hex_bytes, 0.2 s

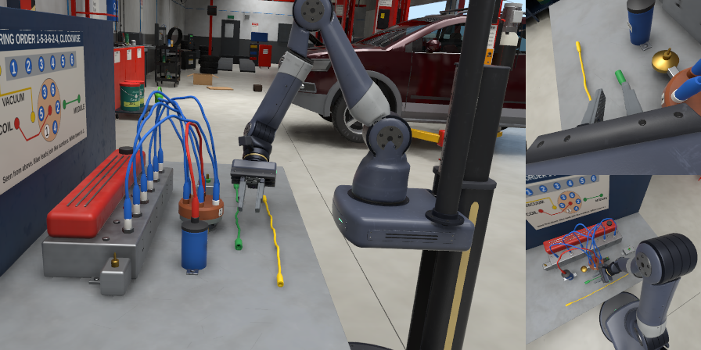R -9 391 1105, -7 65 -76, -100 1 9, 30. Base. Camera 1293, 2 27 96, 100 -6 0

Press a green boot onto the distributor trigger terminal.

7B88229177228CF8BAB98800800800
